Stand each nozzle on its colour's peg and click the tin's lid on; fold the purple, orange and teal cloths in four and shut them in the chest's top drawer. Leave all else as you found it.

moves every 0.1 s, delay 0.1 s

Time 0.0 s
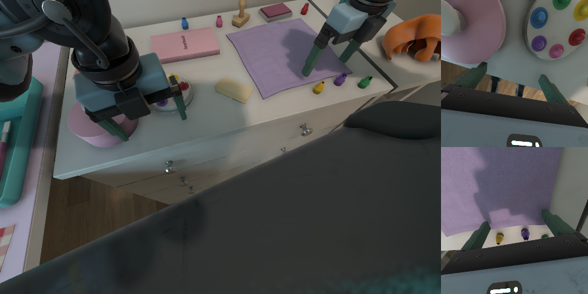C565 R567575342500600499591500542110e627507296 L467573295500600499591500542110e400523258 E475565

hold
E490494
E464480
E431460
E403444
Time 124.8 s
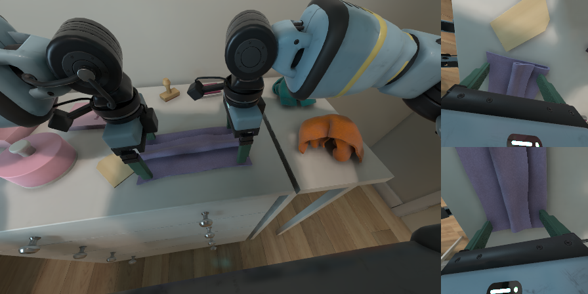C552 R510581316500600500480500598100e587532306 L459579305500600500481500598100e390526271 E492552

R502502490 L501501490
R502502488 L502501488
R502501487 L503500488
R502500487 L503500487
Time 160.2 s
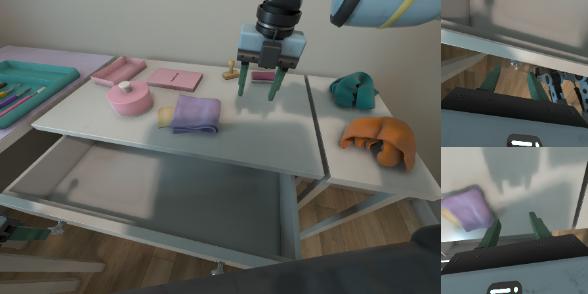C552 R519560336494600501599507486060e592514300 L401593268501600506598500480057e358540201 E492552

R484502505500499502500 L501462500488499503500
R483502504501499502500 L501464506492500501500
R483502504501499502500 L501466512
R483502504500499502500 L501466516499500500500
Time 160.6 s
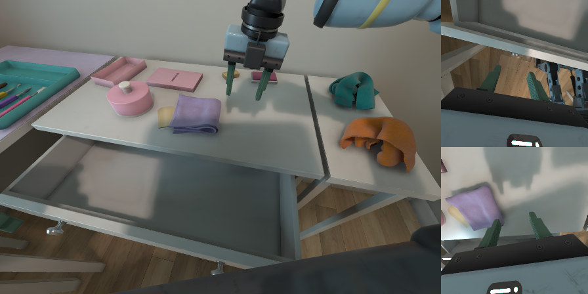C552 R512561338491600502599509487060e586513302 L401577270499600494598500480057e358539213 E492552

R484502505500499503500 L502467518500500500504e503492527
R483502505 L503472522500499500500e505491529
R484502504501499502500 L504478526
R484503503501498502500 L506487531501498500500
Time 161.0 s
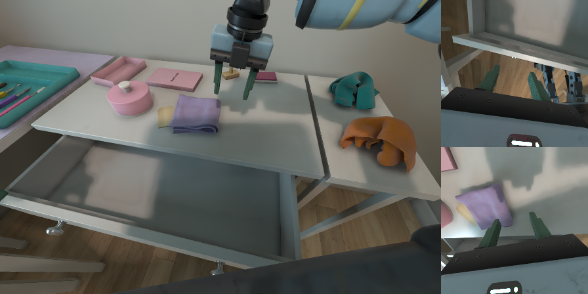C552 R505561339487599502599513489060e581515304 L402565280499600494598500481061e360536225 E492552

R485504504500498502500 L508494535501497500500
R487506504 L508498537501497500500
R488508503500500501500 L508499538502497500500e512494530
R490511501 L508498538502496500500e512487526
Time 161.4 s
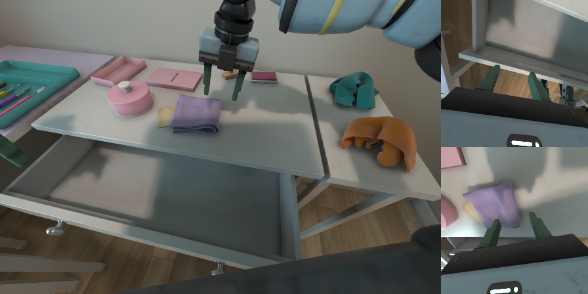C552 R499564341485599501598515490060e576517305 L406563295499600495599500486061e364535239 E492552

R492513501 L509497538502496500500e513485525
R494515501 L509497538502497500500e514487526
R494516501 L508497537502497500500e517490526
R495515500 L507497534502497500500
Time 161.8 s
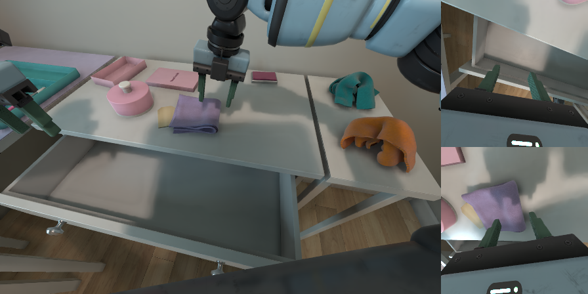C552 R496570341485599501598515490060e573519306 L409561312500600498600500491061e371529251 E492552

R495512500 L506498529501498500500
R496508500 L505499522501498500500
R497506500 L503500515
R499503500 L502500507
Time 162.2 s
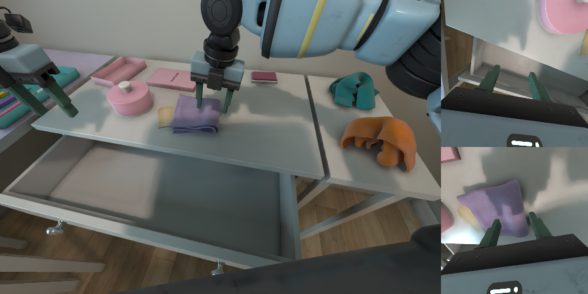C552 R494575341485599501598515490060e572522307 L411561322500600499600500494061e376528258 E492552

hold
hold
R500500500
hold
R500503500
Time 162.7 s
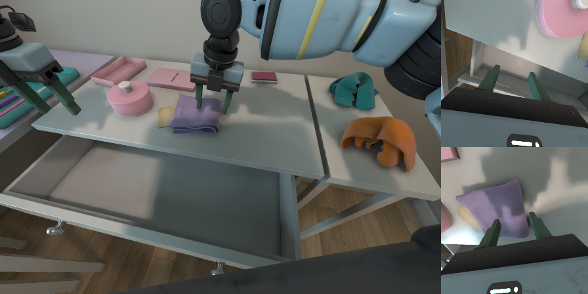C552 R494575341485599502598515490060e572522307 L411561322500600499600500494061e377528258 E492552

R500506500
R500507500500500501500
R500506500
R500507500e500500500
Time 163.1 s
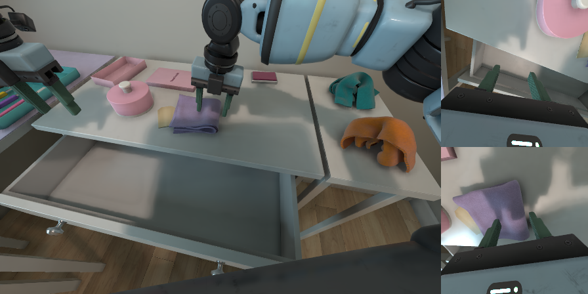C552 R494577341484599502598516490060e573523307 L411561322500600499600500494061e377528258 E492552

R500507500
R500506500
R500505500
hold
